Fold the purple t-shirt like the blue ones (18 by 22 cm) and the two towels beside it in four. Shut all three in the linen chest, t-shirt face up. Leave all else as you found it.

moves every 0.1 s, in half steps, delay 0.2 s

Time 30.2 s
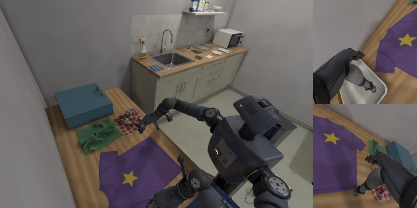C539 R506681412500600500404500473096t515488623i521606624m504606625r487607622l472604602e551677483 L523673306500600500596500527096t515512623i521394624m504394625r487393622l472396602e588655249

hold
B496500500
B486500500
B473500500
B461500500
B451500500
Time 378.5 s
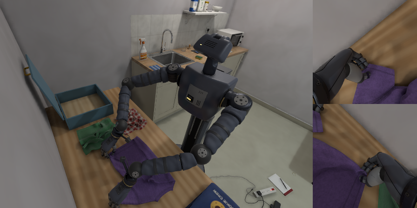C539 R446716386500600499426500433014t515531624i521561625m504561625r487559622l472564609e464637478 L471716324500600500577500564016t515469624i521438625m504440625r488439622l472437609e567647350

Rt500505500i500495500m500495500r500494500l500496500 Lt500496500i500505500m500505500r500506500l500505500
Rt500506500i500494500m500495500r500495500l500496500 Lt500495500i500505500m500505500r500506500l500505500
Rt500506500i500494500m500495500r500495500l500496500 Lt500495500i500505500m500505500r500506500l500505500
Rt500507500i500493499m500495500r500496500l500496500 Lt500495500i500505500m500505500r500506500l500505500
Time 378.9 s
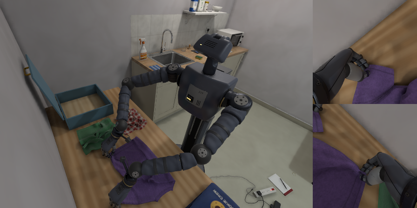C539 R446716386500600499426500433005t515535625i521556626m504555625r487552622l472559609e464637478 L471716324500600500577500564006t515465624i521443625m504445625r488446622l472443609e567647350

Rt500508499i500493498m500494500l500496500 Lt500495500i500505500m500506500l501505500
Rt501511498i499494498m500497499l500493500 Lt500494500i500506500l501504500
Rt503528489i498484494m501493496 Lt500492499i500506498
Rt505542477i496476488m502489493l501496500 Lt500493499i499504499
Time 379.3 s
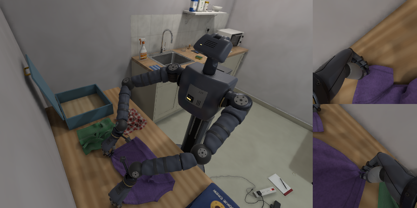C539 R446716386500600499426499433000t515537626i522552626m503550627r487547622l472553609e464637478 L471716324500600500577500564000t515462626i522448626m504450627r488453622l472450609e567647350

Rt507547471i495472485m502487492 Lt502480492i498509496m501507496
Rt507545472i493475486 Lt504464483i498515493m501512494
Ri494473486m499486492 Lt507452471i497522488m502516491
Rt509542474
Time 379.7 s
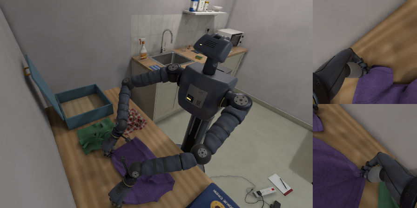C539 R446716386500600499426499433000t513543624i523551626m505550626r487547622l472549609e464638478 L471716325500600500577500564000t515461626i520454624m504450627r488453622l473451609e567647350

Lt508454472m504515491
hold
Lt508457473
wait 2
R498498501 L500498500
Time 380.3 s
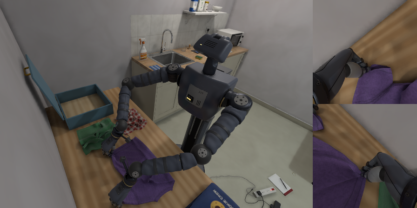C539 R446717386500600499426499433000t512544624i522551626m502550625r487547622l473549609e464638478 L471716324500600500577500564000t513456624i522453624m503449628r488453622l473451609e567647350

R497494500 L502492499
R496488501 L503486495
R497484503 L506480492
R498484504 L509478489t508461475
R498486504 L511480488
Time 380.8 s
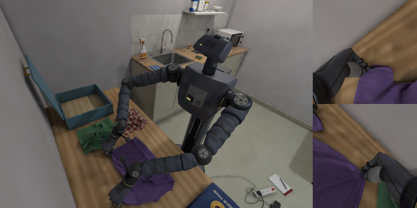C539 R445715387500600499426499433000t512544624i522551626m502550625r487547622l473549609e463636479 L471714324500600500577500564000t513453623i522453625m503448628r488453622l473451609e569646348

R495488504 L508482488500498500500e511488485
R495490504 L509484487500496500500e511488485
R497492505 L511486485500492500500e511492488
R498494507 L512488484500490500500e509494489
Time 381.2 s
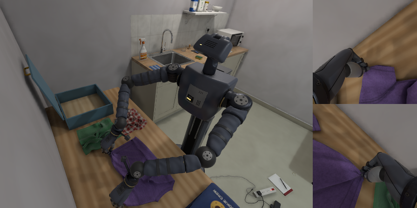C539 R445712388500600499426499433000t512544624i522551626m502550625r487547622l473549609e463635481 L473710321500600500576500565000t513452623i522453625m503448628r488453622l473451609e571644344

R497494505 L511488485500490500500
R497496505 L511492488500492500500
R498498504 L508494491500494500500
R500498503 L506498492500496500500
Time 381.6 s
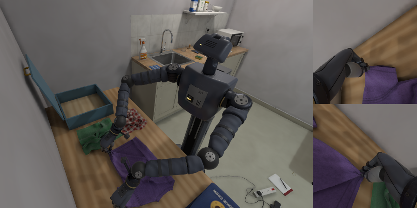C539 R444711389500600499426499433000t512544624i522551626m502550625r487547622l473549609e463634482 L476708318500600500572500569000t513452623i522453625m503448628r488453622l473451609e572643342

hold
L502500499
hold
hold
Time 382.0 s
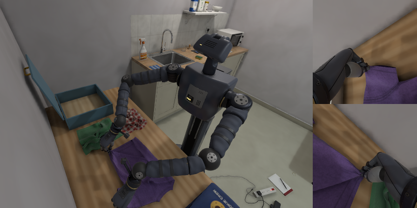C539 R444710389500600499426499433000t512544624i522551626m502550625r487547622l473549609e463634483 L477707316500600500570500572000t513452623i522453625m503448628r488453622l473451609e574643341

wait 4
R501498502 L503492503498500501500
R504494505500498503500 L508482506497500503500
R505490506497498505500 L516472510495500507500
R508488506494498505500 L519464513494500508500
R511488506492498507500 L522464516494502505500
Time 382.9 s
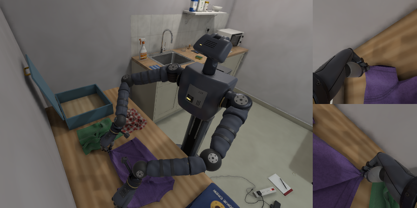C539 R444710390499600499426499433000t512544624i522550626m502550625r487547622l473549609e463634483 L477705317499600499570502572000t513452623i522453625m503448628r488453622l473451609e575643340

R509490508494498508500 L523466517494502505500
R508492509495498507500 L524468519492502507500
R509492508494496505500 L525470520492502507500
R509492508494496505500 L528474520495500507500
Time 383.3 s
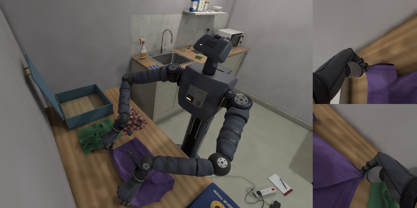C539 R446707391494600494427492432000t512544624i522550626m502550625r487547622l473549609e463634487 L482697320494600493570509571000t513452623i522453625m503448628r488453622l473451609e583642335

R508492506494498505500 L530476522495500507500e531494484
R508494506494498505500 L531478523494502505500
R507496508494496505500 L531480523494502505500
R508494506494496505500 L529482525495500504500
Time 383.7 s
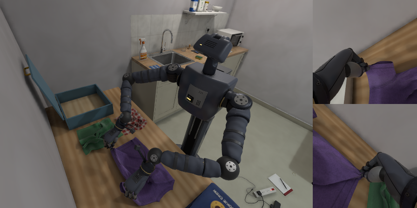C539 R448705393489599489430485431000t511544624i522550626m502550625r487547622l473549609e463635492 L489690325487598488570518569000t513451623i522453624m503448628r488453622l473451609e592641330

R509494508495496507500 L532484525495500504500
R509498508495496507500 L534488527495502507500
R509500508494498505500 L534492527495502507500
R508500506494498505500 L535498525495502504500e526502493
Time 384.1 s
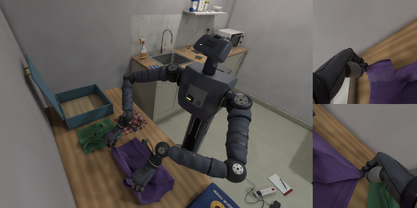C539 R449704394485598485433479429000t511544624i522550626m502550625r487547622l473549609e464635496 L496686331483597484570523568000t513451623i522453624m503448628r488453622l473451609e599643328

R508500506494496505500 L536502527495502504500e524502495
R508500506494496505500 L535504528495500504500
R508502506495496504500 L535506528495500504500
R508504506495496504500 L534508527494502505500
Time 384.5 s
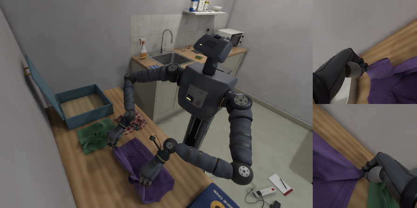C539 R451704395482596480436473429000t511544624i522550626m502550625r487547622l473549609e465637499 L503686337479596480569529566000t513451623i522453624m503448628r488453622l473451609e605644327

R508502506494496505500 L535508525494502505500
R509502508494496505500 L535510525497502505500
R509502508494496505500 L534512527497502505500
R508506509494496505500 L532516525494500505500e520512504
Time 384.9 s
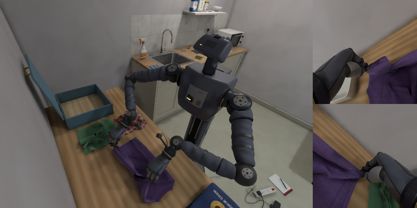C539 R453705397479595475439467428000t511544624i522550626m502550625r487547622l473549609e466638502 L511687342475594476569535564000t513451623i522453624m503448628r488453622l473451609e611647328

R508506506494496505500 L529522525494500505500e518514506
R508506506493496504500 L527526522495502504500e519516507
R508506506493496504500 L528530520495502504500e521518509
R509508508495496504500 L527532519497502505500e519518510
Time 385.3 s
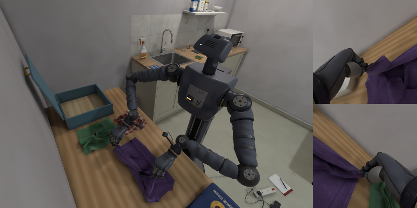C539 R454706398476592470442462428000t511544624i522550626m502550625r487547622l473549609e468640504 L517691348471592473568540562000t513451623i522453624m503448628r488453622l473451609e615651329

R508508506495496504500 L524534519497500505500
R507508508495496504500 L520534517495500504500
R507508508495496504500 L517534514497500503500
R507510505494496502500 L515534511497500503500
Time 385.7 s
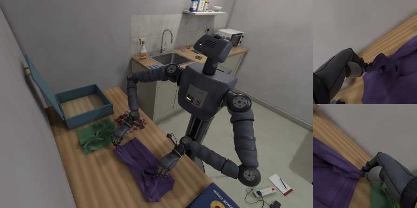C539 R456707399474590465446457428000t511544624i522550626m502550625r487547622l473549609e469641507 L523698352467590470566545560000t513451623i522453624m503448628r488453622l473451609e619655332

R505508503 L512532508
R504506505497498503500e501500502 L508524506
R501504502 L504516505
L503508503498500501500
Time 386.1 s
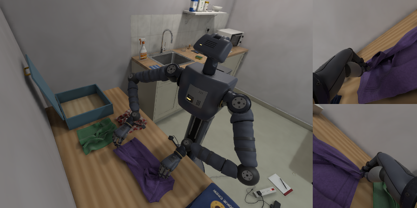C539 R457709400474589462448454428000t511544624i522550626m502550625r487547622l473549609e470643508 L526705354466588469566547559000t513451623i522453624m503448628r488453622l473451609e621658334

hold
hold
hold
hold
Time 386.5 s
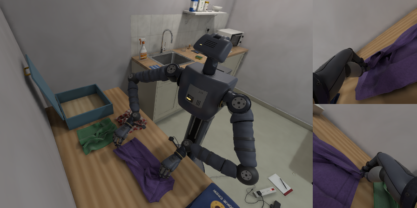C539 R457710401473588461449453428000t511544624i522550626m502550625r487547622l473549609e470642508 L526707355465588468566547559000t513451623i522453624m503448628r488453622l473451609e622659335

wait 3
R505502503502500499500 L505504503502500499500
R511504506503500497500 L509508508
R513504509503500497500 L513508509502500499500
R511504509503500497500 L513506509502500499500e502498499
R507502505 L508504506
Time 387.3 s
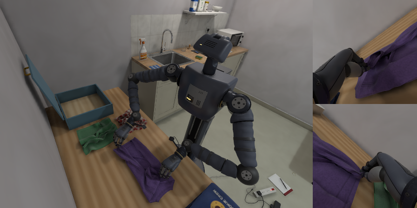C539 R458710401474589462449454427000t511544624i522550626m502550625r487547622l473549609e470642508 L527708356466588469566547559000t513451623i522453624m503448628r488453622l473451609e622660335

L501502502
hold
hold
hold
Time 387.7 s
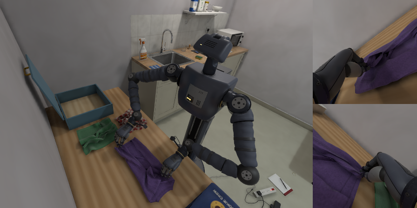C539 R460711402475590464448456427000t511544624i522550626m502550625r487547622l473549609e470642509 L529709357466589469566546559000t513451623i522453624m503448628r488453622l473451609e622660335

R501502502503500500500t509539477i496477488m503489494r500501500l500501500 L501502502502500499500t508466479i497519490m503516490r500499500l499499500
R503502503506500498500t506521489i498491496m502498497r500507500l499507501 L501502502503500497500t505484491i499506496m502505495r499492500l499494501
R504502502508500493500t504496498i499507499m501509499r499517502l499513501 L503504503505500496500t503509500i500489502m501493497r500487501l499485501
R505502503509500492500t504485501i499510499m502513500r500513500l500515500 L505504503505500493500t503520502i500484502m501488499r500487500l500482501
R508504503510500494500t504482501i499515499m500512500r501508499 L507504505506500492500t503523502i499486501m501488498r501492499l501488499
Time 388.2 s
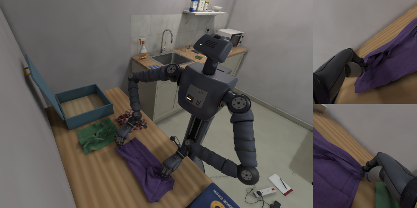C539 R460711403476591466448458426000t511544624i522550626m502550625r487549622l472550609e470642509 L529709357467590470567545560000t512451623i522453625m502447628r487451622l472449609e622660335

R508502503510500494500t503483502i499513500m501509501r501505499l501507499 L507502505508500493500t502515502i499490500m501492500r500493499
R508502503510500494500t501494500i500506500m501504500 L507502505508500493500m501498499
R507502505510500494500t500500501m501501500l500502500 L507502505508500491500
R510502505509500492500t499503500i500498500m500499500 L508502506509500489500t500499500
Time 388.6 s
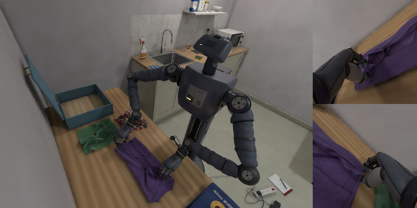C539 R462712404481595473446467423024t515527624i521567625m504565625r488563622l473566609e468639507 L531710358472593475569537562022t515472624i521436626m504435625r488437621l473433609e623659334

R510502505509500492500 L508500506508500491500
R509502508510500494500 L508500506508500491500
R512500508510498494500 L511500506509500489500
R513500509509500492500 L512500508508500491500
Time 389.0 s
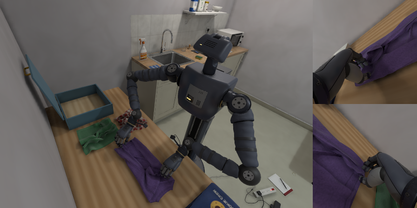C539 R464712405486597480444475421021t515529624i521565625m504565625r488565622l472567609e468638506 L533711360478596480571529564022t515471624i521435626m504435625r487435622l473433609e623658334

R515500511508500493500 L513500509508500491500
R516500512507500496500 L516498512508500491500
R519500513507500496500 L517498514506500492500e500492494
R519500513509500495500 L515498511508502493500
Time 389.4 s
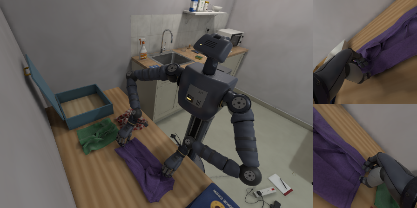C539 R468713408491599487443484419021t515529624i521565625m504565625r488565622l472567609e467636506 L536711362486598487573518566021t515471624i521435626m504435625r487435622l473433609e623657333

R516498510508498493500 L511498509508502493500
R514492507506494495500e494484500 L505492503505506493500
R512484505506492498500e493480498 L502484499503510495500
R511480501506492498500 L502478496503508497500
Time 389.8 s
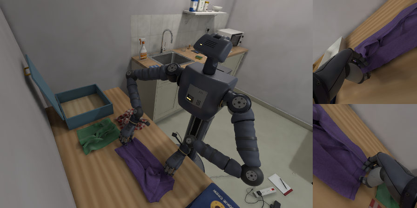C539 R471713410495600492443491418021t515529624i521565625m504565625r488565622l472567609e467635506 L539711365491599492574512566021t515471624i521435626m504435625r487435622l473433609e623655332

R510478499505492496500 L503476497502508499500
R507476499503494497500 L502474496502508499500
R506474500502494499500 L502474496502506499500
R504476499503496497500 L502476496502506499500
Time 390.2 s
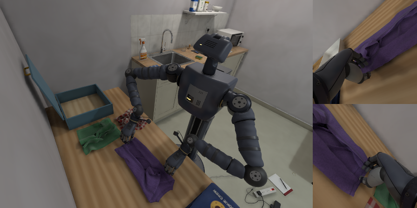C539 R474709411497600496448495414021t515529624i521565625m504565625r488565622l472567609e465631506 L540706364493600495579509561021t515471624i521435626m504435625r487435622l473433609e625652330

R503476497503496497500 L502476496500504497500
R505474496503496500500 L502474496500504497500
R503474497503496500500 L502476496502504499500
R503478497502496499500 L502478496502504499500
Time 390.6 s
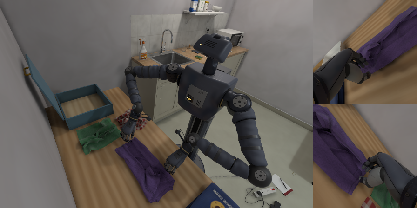C539 R475703411499600498451498413021t515529624i521565625m504565625r488565622l472567609e465628506 L540701363494600496582507557021t515471624i521435626m504435625r487435622l473433609e626648328

R503482497502496499500 L502480496502504499500
R502486499 L500486497e502486493
R500490497 L500490497500502500500e499488496
Le500494497
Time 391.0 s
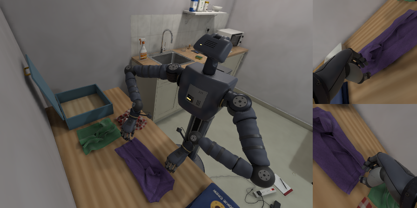C539 R476698410500600500454499411021t515529624i521565625m504565625r488565622l472567609e464625506 L540695362495600497584506555021t515471624i521435626m504435625r487435622l473433609e627644326

hold
hold
hold
L492500499500498500500t500495500i500507499m500505500r500505500l500505500
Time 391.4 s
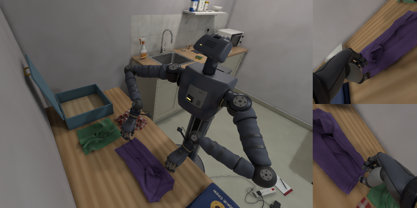C539 R476697410500600500454499411021t515529624i521565625m504565625r488565622l472567609e464625506 L540695362495600497584506554021t515471624i521435626m504435625r487435622l473433609e627643326

L482500497
L472500492500498500500i500506500m500505500r500505500l500505500
L465500490500496500500t499496500i500504500m500505500r500505500l500505500
L462500493500496500500t499500500i500499500m499500500
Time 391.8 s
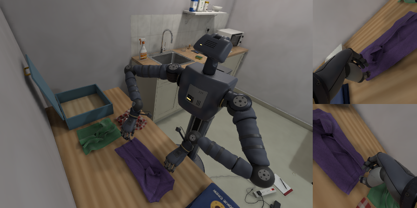C539 R476697410499600500454499411021t515529624i521565625m504565625r488565622l472567609e464625506 L538695362496600497583505555012t516467624i521441625m504439625r487439622l472437609e625644326

L464502492500496500500t501489497i500505498m500503499
L462502490500496500500t500498500i500501500m500502500
L462500490500496500500t501491497i500505499m501503499
L464500489498496501500t502484493i499509497m500505498e469498503
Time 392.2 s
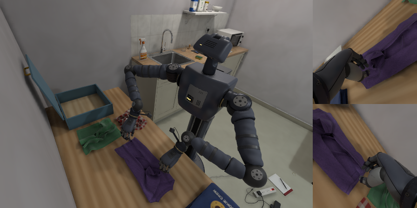C539 R476697410499600500454499411021t515529624i521565625m504565625r488565622l472567609e464625506 L528695359496600497581505558001t516460623i521445624m504443625r487443622l472441609e616646327

L464502489498496501500t500503501i500498501m500499501e470498502
L464504489500496500500t500503502i500499501m500499501e471502504
L464504486500496500500t500504502i500499500e473502505
R500498500 L466504485t500504501i500499500
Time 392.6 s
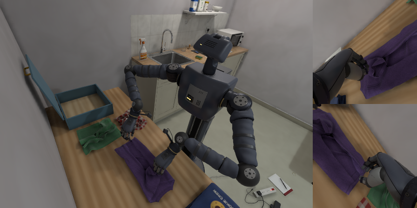C539 R476697410500600500454499411021t515529624i521565625m504565625r488565622l472567609e464625506 L520696357496600497580505560000t515459623i521444625m504444625r487443622l472441609e609646328

L466506485
L467510483
L468512485
L468512485
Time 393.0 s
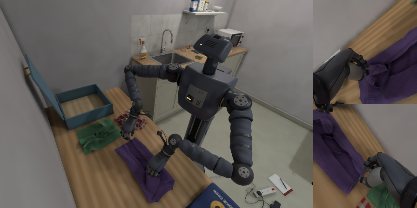C539 R476697410499600500454499411021t515529624i521565625m504565625r488565622l472567609e464625506 L513697354496600496579505561004t515463624i521444625m504444625r487443622l472441609e605646328

L468514485
L471520488
L477526491
L487532498e491510508
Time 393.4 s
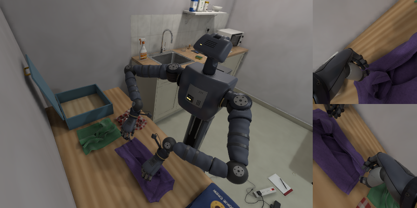C539 R476697410500600500454499411021t515529624i521565625m504565625r488565622l472567609e464625506 L505701350496600496579505561005t515463624i521444625m504444625r487443622l472441609e600647331

L500534506e498512507
L510530512e505514506
L517524514e511512504
L526514517
